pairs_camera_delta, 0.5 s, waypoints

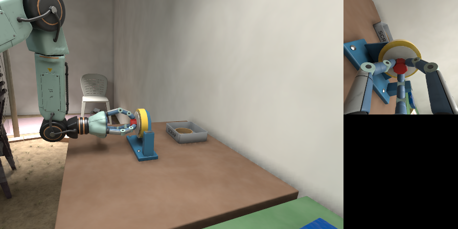R -152 33 742, 91 -4 41, 35 -45 -82, 26, tips 0 -22 146, 19 9 146, -18 11 146. Base. Camera 327, 8 -96 -25

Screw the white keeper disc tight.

position x=-1 y=+0 z=+0 rotation rx=+57.2 ry=-2.2 rz=+25.7 grip=-15 thumb thumb_x=+0 thumb_y=+21 thumb_z=-11 index index_x=-29 index_y=-14 index_z=-19 middle middle_x=+26 middle_y=-16 middle_z=-18 | base forward=+0 left=+0 turn_left=+0.0
